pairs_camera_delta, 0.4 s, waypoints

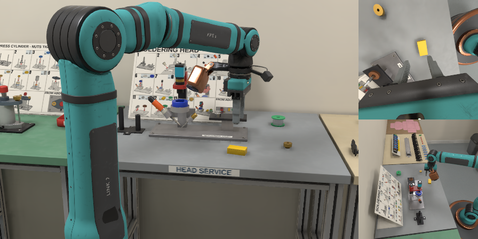R 178 -8 1291, 0 96 29, -35 27 -90, 46. Camera 468, 0 -96 -28

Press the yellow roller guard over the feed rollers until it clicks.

position x=-3 y=+39 z=-7 rotation rx=-0.3 ry=+0.6 rz=+0.2
